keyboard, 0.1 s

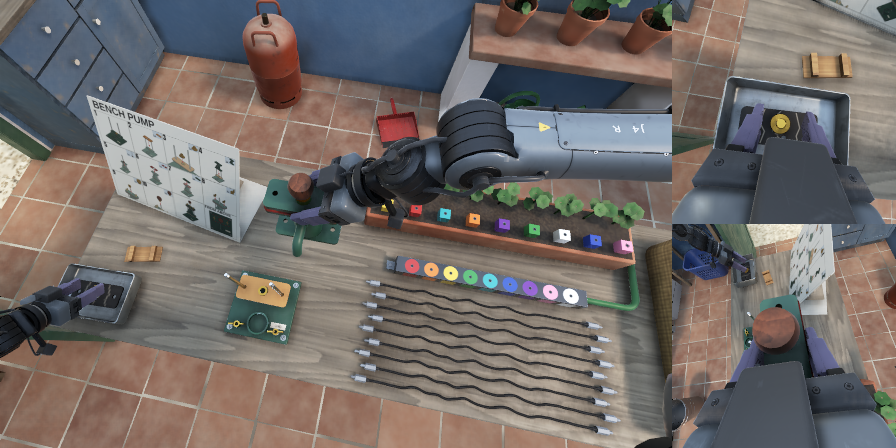R -52 496 236, -72 69 14, 19 0 98, 60. L -644 828 144, 12 78 61, 98 0 -20, 56. Base. Camera 880, 0 93 36, 100 0 0

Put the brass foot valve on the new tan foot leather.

R> x10 L> f4 x22
